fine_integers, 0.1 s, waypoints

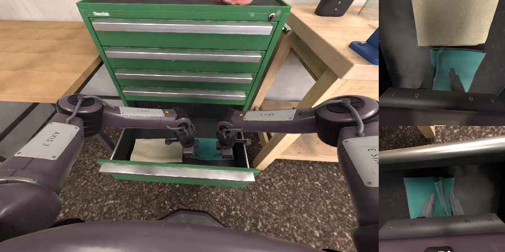R 508 -144 412, 14 -17 -97, -99 -6 -14, 30. L 498 30 413, 14 -14 -98, 99 6 13, 30. Base. Head 6 52. Camera 131 8 1094, 61 6 -79, 10 -100 0
50768,-14395,41186,22419,-21387,3470,2974,49823,3047,41253,20298,21247,-98,3034,0,0,0,983,9003

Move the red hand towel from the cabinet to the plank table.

49712,-14608,41517,22191,-21048,2798,2974,48727,3210,41590,20573,21627,-712,3034,-24,41,7,1151,8945
